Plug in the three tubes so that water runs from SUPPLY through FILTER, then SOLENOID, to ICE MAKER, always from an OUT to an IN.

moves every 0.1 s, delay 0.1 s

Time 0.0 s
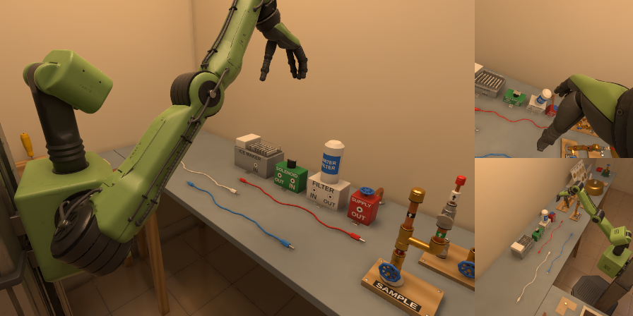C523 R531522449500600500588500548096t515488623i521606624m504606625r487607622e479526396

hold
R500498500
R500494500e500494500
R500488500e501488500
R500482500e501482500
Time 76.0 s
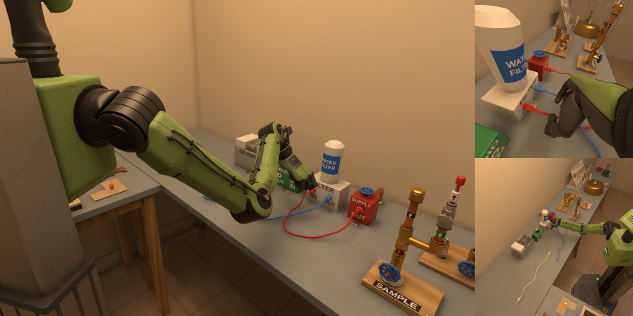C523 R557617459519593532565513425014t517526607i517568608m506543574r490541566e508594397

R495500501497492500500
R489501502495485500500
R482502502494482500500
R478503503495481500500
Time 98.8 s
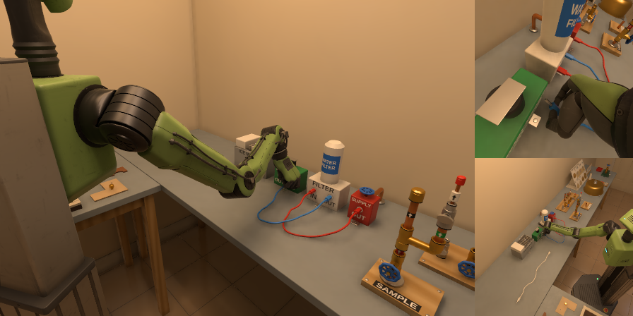C523 R549630484493593537567532433002t518534606i518557608m507546562r490543555e499591419

hold
hold
hold
hold
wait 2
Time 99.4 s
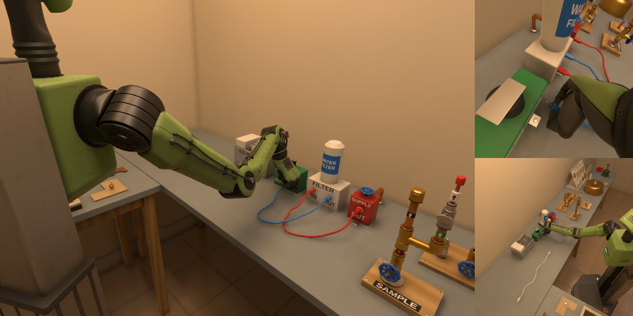C523 R549630484493593537567532433002t518534606i518557608m507546562r490543555e499591419

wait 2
R490498501501494499500
R480497503501488498500
R476500506501484498500
R479502510502483499500t501507497i502491496
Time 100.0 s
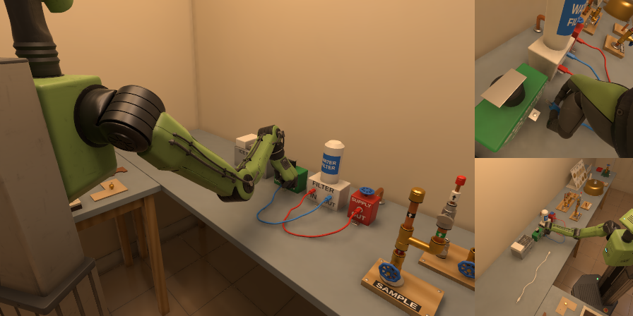C523 R544630485491593537574531441002t517534606i518557608m507546562r490543555e497595417

R480504514502482499500t501509496i502490495m500500501
R480505515502481498500t501510495i502489494
R481504515503482498500t501512494i502487492
R480505514503482498500t501513493i503486491
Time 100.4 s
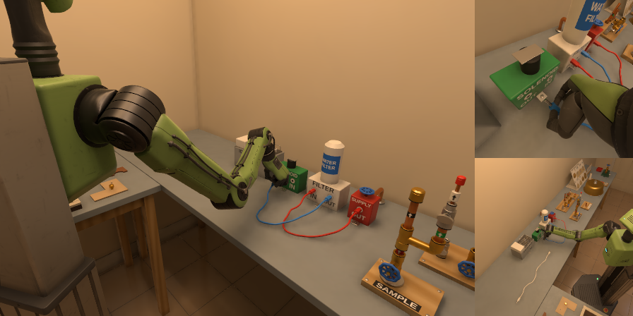C523 R535631490483592535588530464002t518534606i518557608m507546563r490543555e493599415

R481504514503482497500t502515492i503485490
R481505514503482497500
R481504514503482496500
R481504514503482496500
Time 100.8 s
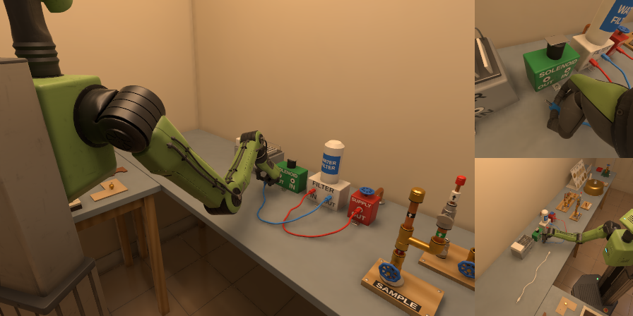C523 R527633496478592534596527489001t517535605i518557608m507546563r490543555e488602414

R480504514503482496500
R480504514503483495500
R480504514503483495500
R481504513504483494500
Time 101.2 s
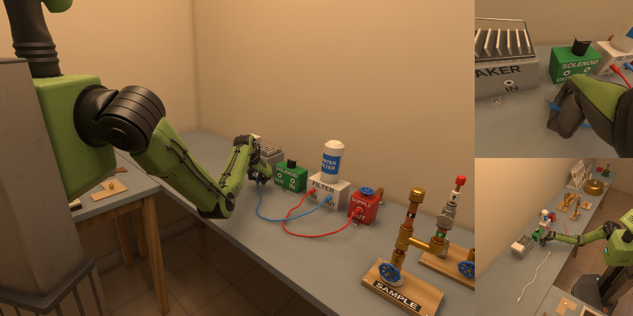C523 R520635501476592532597521512001t517535605i518557608m507546563r490543555e485604414

R481504513504483493500
R481505513504483493500
R481506513504484493500
R480508512504484493500
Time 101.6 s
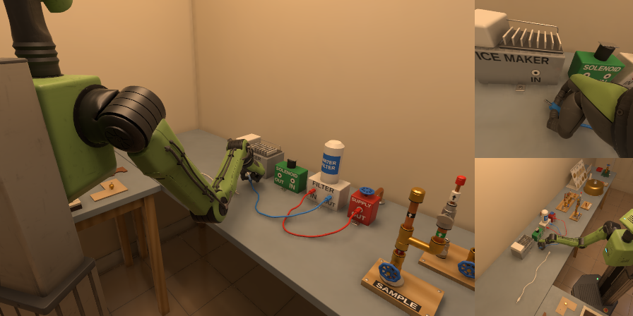C523 R512637507477592530591510540001t518535605i518557608m507546563r490543555e478608413

R484510509504487494500
R488511506503491496500
R494508503502495498500
R497503502
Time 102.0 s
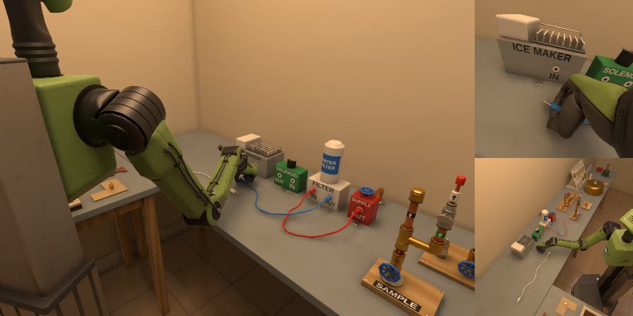C523 R506641510480593531584500554001t518535605i518557608m507546563r490543555e475609411

R499501501
hold
hold
Rt502513494
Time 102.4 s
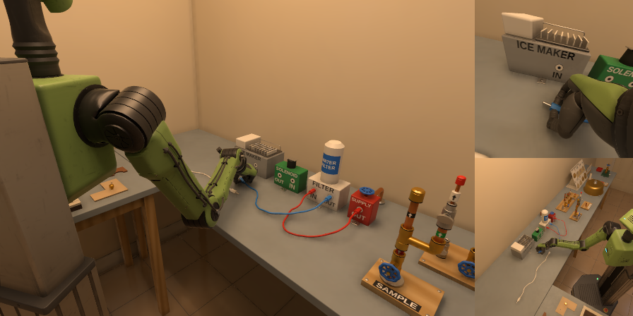C523 R506641511480593531584500555001t518535605i518557608m507546563r490543555e474610411

Rt501506497i502492496
Rt500499500i500499500
Rt500498500i500501500
Rt499497500i499502499
Rt500496500i500503499
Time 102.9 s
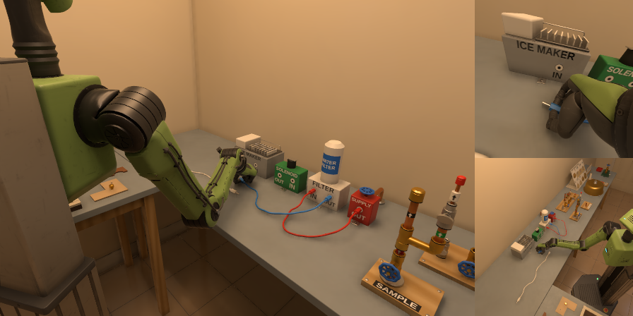C523 R506641511480593531584500555004t518533606i518559609m507546563r490543555e474610411

Rt499492500i499510499m500499503r500499503
Rt499492500m500498507r500497506
Rt499497501i499506500m500498507r500497507
Ri500501500m500499507r500498506
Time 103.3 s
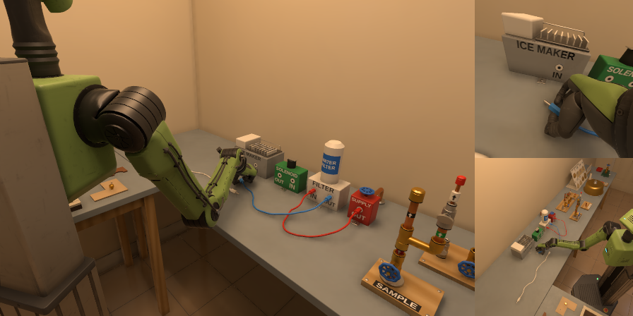C523 R506641511480593531584500555016t517524606i517568608m507544568r490541559e474610411

Rt500502500r500500505
Rm500500503
R500500500500500500500
R501500498r500500501
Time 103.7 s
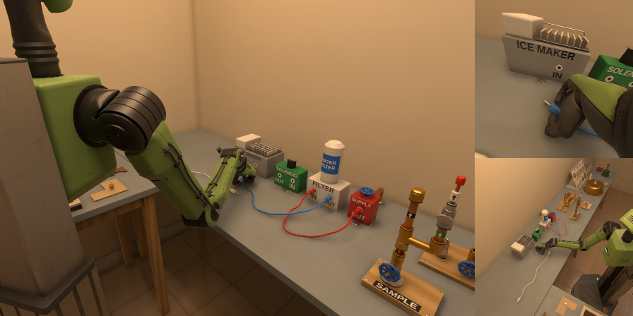C523 R506641511480593531584500555015t517526606i517568608m507543573r490540565e474610411

R503501495499500499500m500500501
R504501495
R502500497499500499500
hold
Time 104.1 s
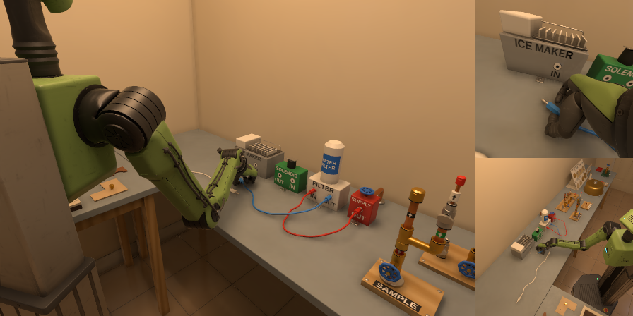C523 R507641509480593530584500555014t517526606i517568608m507543574r490540566e475610410

hold
hold
R499501501503503502500
R498502502505505504500
hold
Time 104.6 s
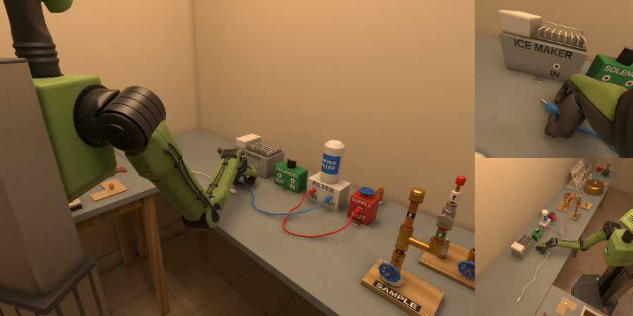C523 R507641509480593532584500554014t517526606i517568608m507543574r490540566e475610410

R499502500501501501500t500500501
hold
Ri499500500
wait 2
Rt501504500i501495500
hold
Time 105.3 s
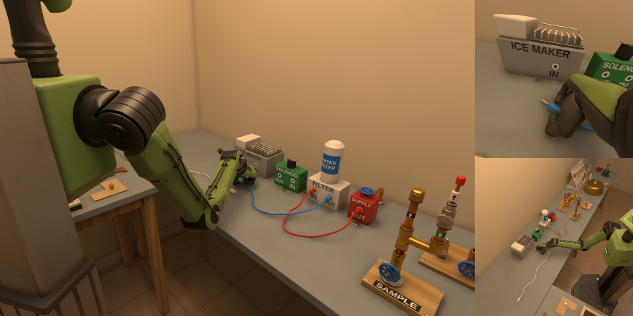C523 R506641510479591535586500551013t517527606i517568608m507543574r490540566e475610409

hold
Ri500495500
R500501500t500502500
Ri500495500
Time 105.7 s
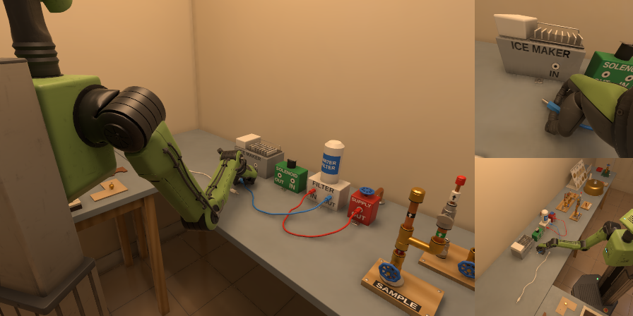C523 R506642510479591535586500551007t518531606i518562608m507543574r490540566e475610409

Rt500501499i501498499
Rt500507497i501493496m500500497r500500498
Rt501512494i502489493r500500497
Rt501509496i502492496m500500497
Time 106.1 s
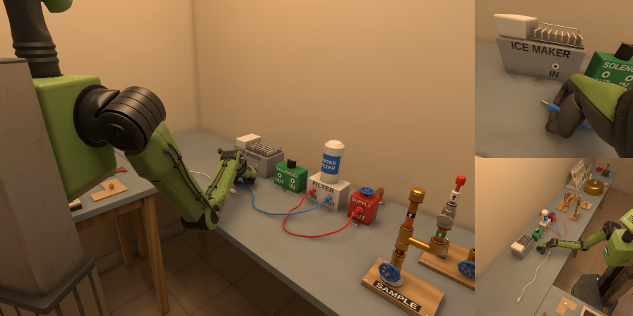C523 R506642510479591535586500551004t518532605i518559607m507543573r490540565e475610409

R500499500t501506498i501495499m500500497r500500497
R500495500m500500497r500500497
R500490500m500500497
R500486500t500506498i501493497m500500497r500500497
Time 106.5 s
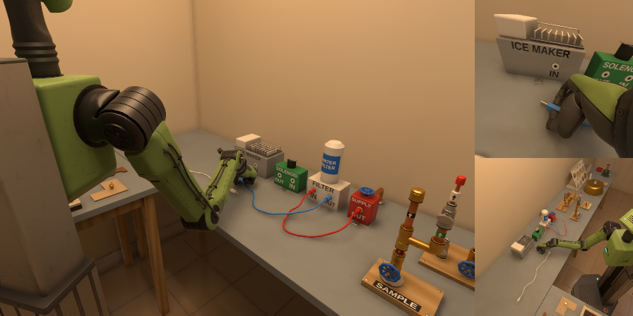C523 R506641510479591535586500551002t518534605i519559607m507543569r490540562e475610409

R500482500500500499500
R500479500m500500497r500501497
R500483501
R500492501
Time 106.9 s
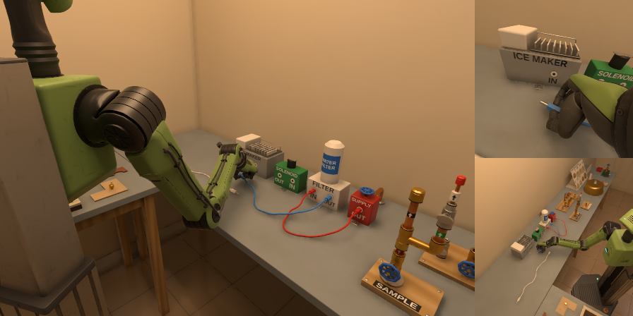C523 R506633510480591535586499551002t518534606i519558607m507543566r490541558e476609410

R500498500m500501498r500501499
hold
hold
Rm500501499r500501499
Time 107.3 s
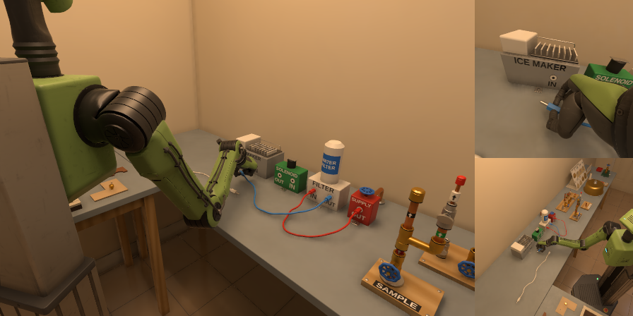C523 R506632510480591535586499551003t518534606i519558607m507545563r490542556e476609411

hold
R501500499500501501500
R506497495499506504500
R512495489497512507500
R516496487496515508500
R516499486496516508500
